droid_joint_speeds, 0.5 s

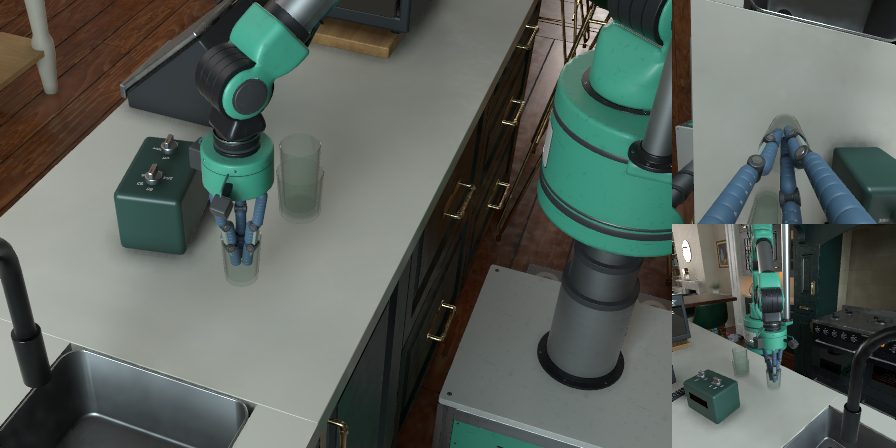R joints -54 34 16 79 0 50 90, 518 667 88, 0 1 -100, 59 81 1, 17. Torso joints 166. Camera 27 1616 1024, 26 -73 -63, -93 -36 3

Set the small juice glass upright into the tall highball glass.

[0.09, -0.32, -0.02, 0.20, -0.01, 0.15, 0.01, 0.84, 0.000]
